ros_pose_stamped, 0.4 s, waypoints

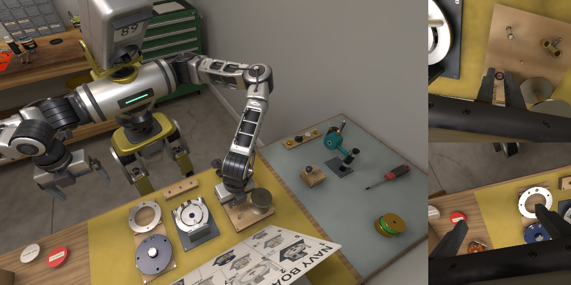R 256 -248 186, 0 0 -100, 17 99 0, 110. L 494 106 52, 0 0 -100, 17 99 0, 17. Base. Camera 719 -96 692, -56 35 -75, 57 82 -5
right_pose: {position: {x: 0.2560, y: -0.2478, z: 0.1864}, orientation: {x: 0.084, y: 0.996, z: 0.000, w: 0.001}}
right_gripper: {position: 0.1100}
left_pose: {position: {x: 0.4937, y: 0.1060, z: 0.0517}, orientation: {x: -0.086, y: -0.996, z: -0.001, w: 0.000}}
left_gripper: {position: 0.0168}
base: {forward: 0.0000, left: 0.0000, turn_left: 0.000}

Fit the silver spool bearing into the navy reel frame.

right_pose: {position: {x: 0.2559, y: -0.2478, z: 0.1865}, orientation: {x: 0.084, y: 0.996, z: 0.000, w: 0.001}}
left_pose: {position: {x: 0.4797, y: 0.0721, z: 0.1066}, orientation: {x: -0.086, y: -0.996, z: 0.000, w: 0.000}}
left_gripper: {position: 0.0003}
